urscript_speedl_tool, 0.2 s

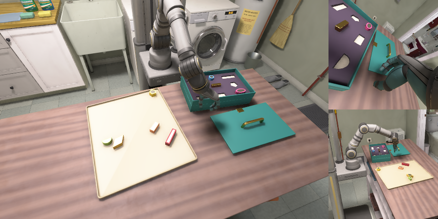R 189 520 460, -6 100 2, 98 6 -18, 30, tips 13 18 105, 20 61 105, 5 61 105. Base. Camera 1478, 1 76 65, 100 -2 0

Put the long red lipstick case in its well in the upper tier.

speedl(in_tool([-0.157, -0.150, 0.059, 0.05, 0.04, 0.31]), a=5)
rq_move(159)
set_thumb([0.000, 0.000, 0.000])
set_index([0.000, 0.000, 0.000])
set_middle([0.000, 0.000, 0.000])
set_base([0.000, 0.000, 0.00])
